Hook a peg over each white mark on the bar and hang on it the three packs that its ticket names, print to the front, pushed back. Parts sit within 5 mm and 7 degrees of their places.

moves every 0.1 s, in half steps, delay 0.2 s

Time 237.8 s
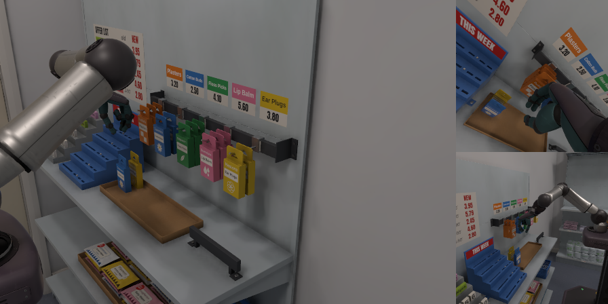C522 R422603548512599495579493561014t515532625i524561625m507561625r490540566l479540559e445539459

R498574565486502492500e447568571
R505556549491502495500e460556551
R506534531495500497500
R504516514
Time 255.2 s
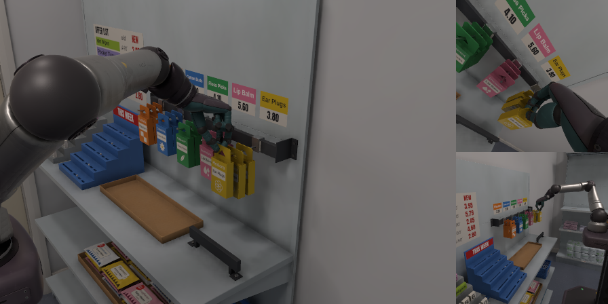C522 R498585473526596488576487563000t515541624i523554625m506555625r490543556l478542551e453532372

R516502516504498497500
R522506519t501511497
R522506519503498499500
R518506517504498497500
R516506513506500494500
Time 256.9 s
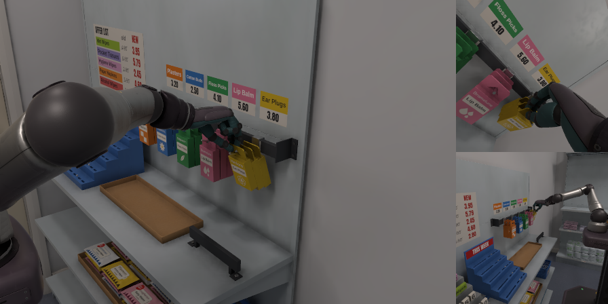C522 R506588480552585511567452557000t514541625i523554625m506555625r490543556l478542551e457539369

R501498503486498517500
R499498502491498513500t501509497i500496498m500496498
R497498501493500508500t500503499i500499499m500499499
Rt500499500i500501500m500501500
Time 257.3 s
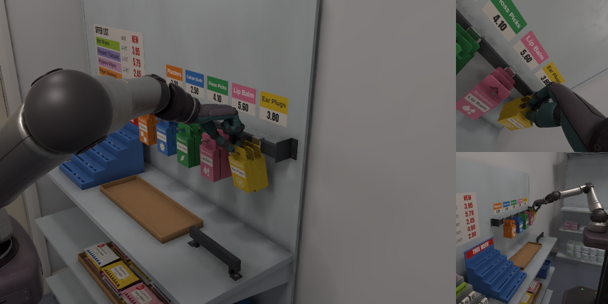C522 R506588480544590504571462560000t514541625i523554625m506555625r490543556l478542551e456535372

Rt500497500i500503500m500503500
Rt500495500i500504500m500504500
Ri499504500
Rt500496500i500501500m500501500r500499502l500499501
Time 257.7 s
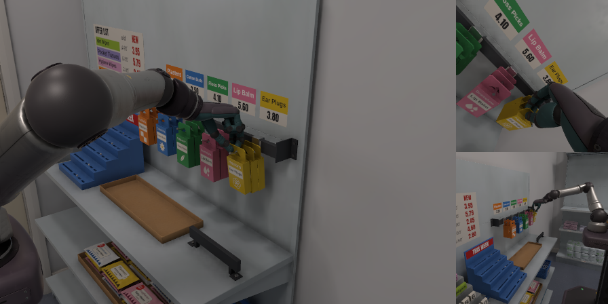C522 R506588480541591502572467561002t514540625i524556625m507557625r490543556l478542551e456534373

Rm500499500r500496503l500498505
Rr500499505l500499504
Rt501500499r500499503l501498504
Rr500501505l501499504
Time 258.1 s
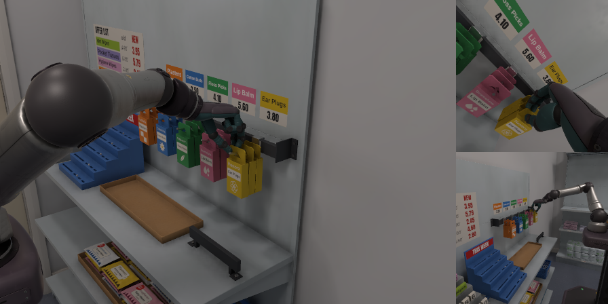C522 R506588480541591502572467561009t514535625i523558625m507559625r490542557l478540552e456534373

Rr500499505l501499504
Rl500501503
Rr500500502l500500502
Rr500500501
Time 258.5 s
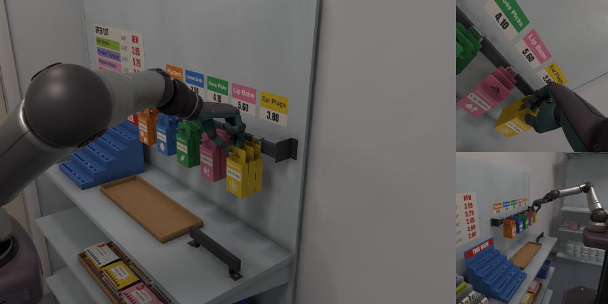C522 R506588480541591502572467561008t515535624i524558625m507558625r490541563l479539558e456534373

R499488497t500498500i500502500m500502500r500500501
R497468496
R493448492500494504500t500489500i500511500m500511500e485492482
R485438485499486513500e482500470
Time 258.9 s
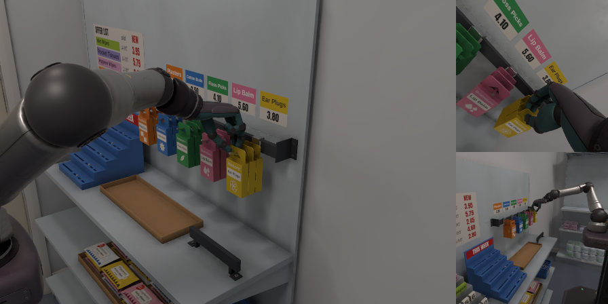C522 R506587480541591502572467561010t515534624i524559625m507559625r490540566l478539560e456534373

R481432480497480521500e487510461
R478428474496474528500e493520462
R474424472494470531500e505528471
R472420473493468533500e514530483
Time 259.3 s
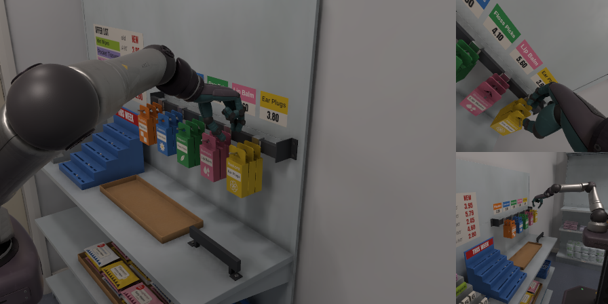C522 R504577478533594504569473567029t515524624i524569625m507569625r490540566l478539560e453534369

R472422473492468535500e519526499
R471426475491470534500e521518512
R475436479491474529500e519510520
R479448484493480521500e515502522
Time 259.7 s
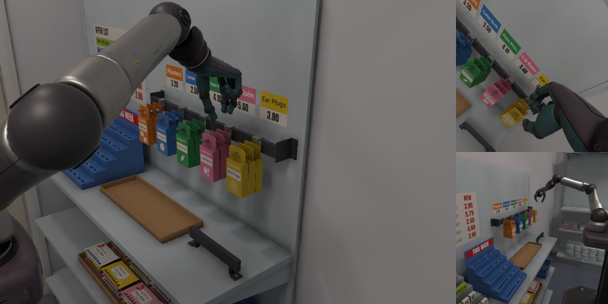C522 R499564473513599504560489579030t515524624i524569625m507570625r490540566l478539560e454538365

R485466490494488515500
R492482493496494507500
R495492497
hold
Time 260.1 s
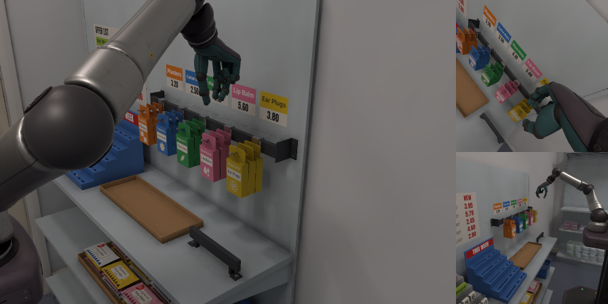C522 R496556470500600501551499586030t515524624i524569625m507570625r490540566l478539560e457539368

hold
hold
hold
hold
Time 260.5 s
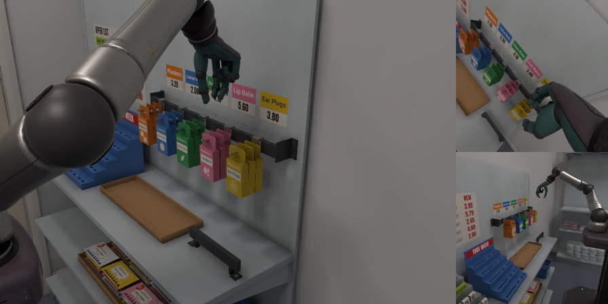C522 R495555470500600500551500586030t515524624i524569625m507570625r490540566l478539560e457539369

hold
hold
hold
hold
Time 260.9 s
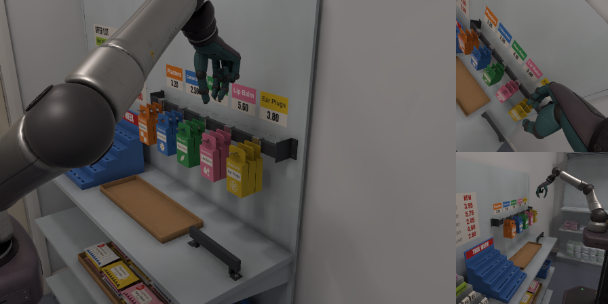C522 R495555470500600500551500586030t515524624i524569625m507570625r490540566l478539560e457539369

done
